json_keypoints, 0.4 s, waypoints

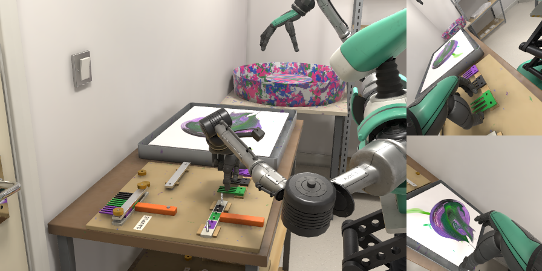R 424 -420 334, 0 0 -100, 100 0 0, 96, tips 15 -12 123, 21 106 124, 4 106 125, -13 107 122, -28 104 102. L 483 124 48, 0 1 -100, 0 100 1, 45, tips 15 -17 124, 23 -76 125, 6 -77 125, -10 -40 66, -21 -39 59. Base. Camera 243 1273 577, 25 -91 -32, -96 -26 0
{"right": {"points": [423.6, -419.8, 453.7, 365.5, -419.8, 333.7, 481.5, -419.8, 333.7], "thumb": [14.9, -12.0, 123.1], "index": [21.1, 105.6, 124.2], "middle": [3.9, 106.3, 125.3], "ring": [-12.5, 106.7, 121.6], "little": [-28.1, 104.3, 102.2]}, "left": {"points": [483.4, 123.2, 168.4, 483.0, 156.3, 48.6, 483.1, 91.8, 48.1], "thumb": [15.3, -17.0, 124.0], "index": [23.5, -76.3, 125.2], "middle": [5.9, -76.8, 124.8], "ring": [-9.6, -40.2, 66.2], "little": [-20.9, -38.8, 59.4]}, "base": [0.0, 0.0, 0.000]}

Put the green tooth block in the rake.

{"right": {"points": [423.7, -419.8, 453.1, 365.7, -419.8, 333.2, 481.7, -419.8, 333.1]}, "left": {"points": [483.2, 123.2, 149.1, 482.7, 156.4, 29.3, 482.8, 91.6, 28.8], "thumb": [15.4, -16.7, 124.0], "index": [24.2, -76.7, 125.1], "middle": [5.8, -77.0, 124.9], "ring": [-9.7, -40.2, 66.4], "little": [-21.5, -38.7, 59.3]}, "base": [-0.1, 0.3, 0.000]}
